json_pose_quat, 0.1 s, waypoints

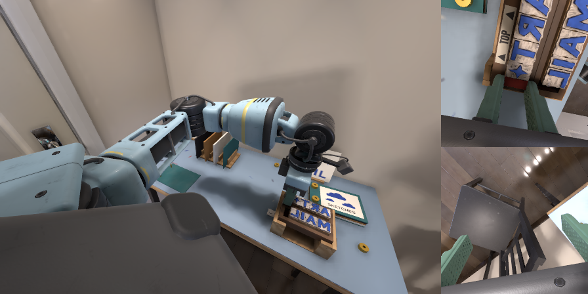R 388 -190 324, 0 0 -100, 0 100 0, 110. L 491 209 86, 1 1 -100, -88 -47 -1, 26. Base. Head 57 35. Camera 174 74 454, 44 69 -57, 84 -54 0
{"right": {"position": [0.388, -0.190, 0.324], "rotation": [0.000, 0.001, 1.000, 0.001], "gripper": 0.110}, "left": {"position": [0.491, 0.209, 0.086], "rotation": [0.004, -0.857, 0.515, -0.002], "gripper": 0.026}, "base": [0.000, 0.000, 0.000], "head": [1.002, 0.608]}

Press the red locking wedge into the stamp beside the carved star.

{"left": {"position": [0.491, 0.209, 0.085], "rotation": [0.004, -0.856, 0.516, -0.004], "gripper": 0.033}, "base": [0.000, 0.000, 0.001], "head": [1.000, 0.608]}
